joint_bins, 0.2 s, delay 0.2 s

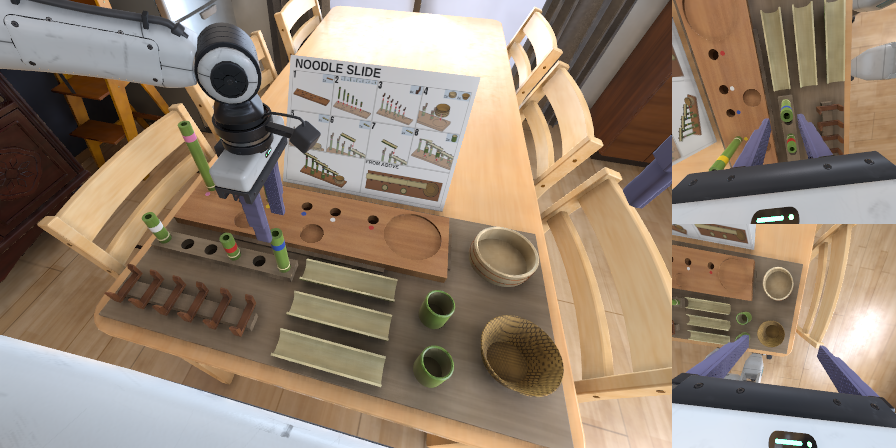R joints 128 56 -103 104 115 -103 48, 409 -285 1074, 0 0 -100, 0 -100 0, 128. L joints 111 45 -117 111 100 -74 -29, 426 204 879, 0 0 -100, -100 1 0, 50. Torso joints 317. Base. Head 14 52. Camera 143 18 1279, 60 15 -79, 24 -97 0

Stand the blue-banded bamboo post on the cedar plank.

128 128 128 128 128 128 128 255 121 126 126 126 121 134 130 100 128 128 128 128 128 128
